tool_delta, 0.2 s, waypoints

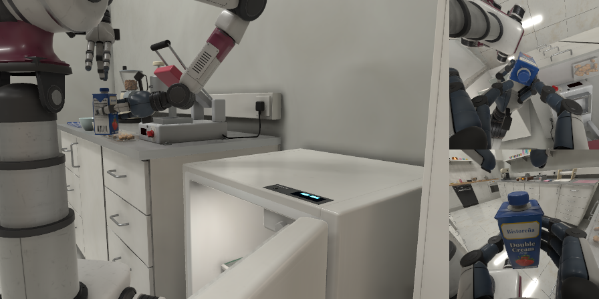R -352 32 1020, -97 17 17, 17 0 99, 50, tips 0 -37 145, 23 30 147, 0 30 147, -23 30 147. L -362 -77 1019, 0 100 0, -20 0 98, 36, tips 0 28 145, 23 -103 129, 0 -26 146, -23 -103 129. Camera 1039, 0 15 99, 100 1 0

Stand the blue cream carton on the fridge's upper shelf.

R500500500500500500486t500525493i500486497m500486497r500486497 L499499530500500500501t500501500i500500500m500499500r500500500
